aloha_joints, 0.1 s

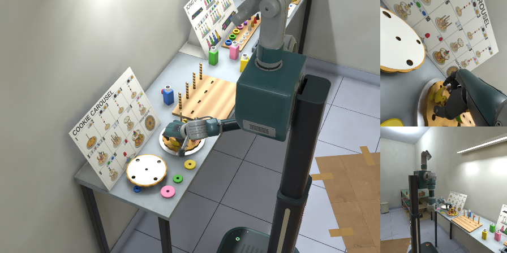R joints -7 12 -35 105 -39 -69 42, 424 -89 54, 13 -33 -94, 99 -5 15, 36, tips 15 12 124, 15 82 125, 6 44 72, -10 40 62, -21 39 56. Torso joints 868. Base. Camera -202 1114 1530, 29 -63 -72, -92 -40 -2
[-0.123, 0.203, -0.611, 1.826, -0.675, -1.203, 0.739, 0.38, 0.015, 0.012, 0.124, 0.015, 0.082, 0.125, 0.006, 0.044, 0.072, -0.010, 0.040, 0.062, -0.021, 0.039, 0.056, 0.868, 0.000, 0.000, 0.000]

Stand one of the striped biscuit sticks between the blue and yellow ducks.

[-0.067, 0.233, -0.651, 1.875, -0.616, -1.281, 0.734, 0.31, 0.015, 0.018, 0.124, 0.015, 0.076, 0.125, 0.006, 0.044, 0.073, -0.010, 0.041, 0.066, -0.021, 0.039, 0.060, 0.868, 0.000, 0.000, 0.000]
